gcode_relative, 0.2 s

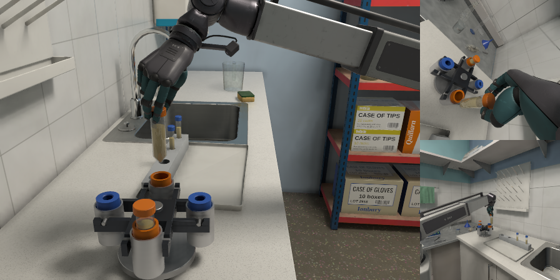R 806 143 258, 33 -12 -94, 35 94 0, 28, tips 15 26 122, 24 69 123, 6 69 123, -8 28 65, -17 31 57. Base. Camera 691 819 465, 2 -93 -37, -100 -2 0

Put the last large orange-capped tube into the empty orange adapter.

G91 G1 X-2.1 Y15.8 Z-6.3 A-0.4 B0.0 C0.8 S13.0
